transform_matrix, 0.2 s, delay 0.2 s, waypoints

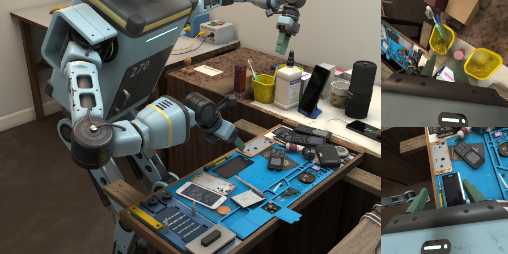R 441 -59 849, 16 64 -75, 97 -26 -1, 84. L 384 497 964, -3 -46 -89, 6 89 -46, 40. Base. Camera 945 -1145 1535, -45 76 -47, 86 51 0
right matrix: 0.203 0.966 0.159 0.441 0.726 -0.258 0.638 -0.059 0.657 -0.014 -0.753 0.849; gripper: 0.084
left matrix: -0.998 0.055 -0.027 0.384 0.061 0.888 -0.456 0.497 -0.002 -0.457 -0.890 0.964; gripper: 0.040
base: 0.000 0.000 0.000

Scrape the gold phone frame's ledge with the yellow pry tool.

right matrix: 0.186 0.966 0.177 0.448 0.679 -0.257 0.687 0.011 0.710 -0.008 -0.704 0.814; gripper: 0.087
left matrix: -0.998 0.057 -0.020 0.390 0.060 0.890 -0.451 0.490 -0.007 -0.452 -0.892 0.944
